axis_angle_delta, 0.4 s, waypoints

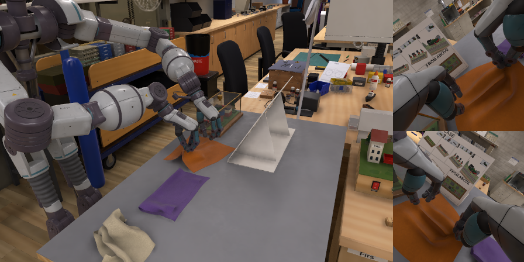R 644 143 917, -1 5 -100, 98 19 0, 0, tips 19 52 151, 30 61 154, 6 62 152. L 663 307 898, 0 1 -100, -98 19 0, 17, tips 21 -39 153, 30 -77 154, 6 -77 155. Base. Camera 1164 -799 1506, -41 80 -44, 90 44 -3

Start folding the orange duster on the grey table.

right position: 0.0 0.0 0.0; gripper: 0.0; thumb: 0.4 1.3 -0.5; index: -0.1 -1.1 -0.5; middle: 0.0 -0.1 -0.1
left position: 0.2 -0.4 -1.5; rotation: -1.00 0.00 0.00 0.5; gripper: 4.4; thumb: 0.0 1.4 0.0; index: 0.0 -1.3 0.0; middle: 0.0 -1.3 0.0
base: 0.0 0.0 0.0
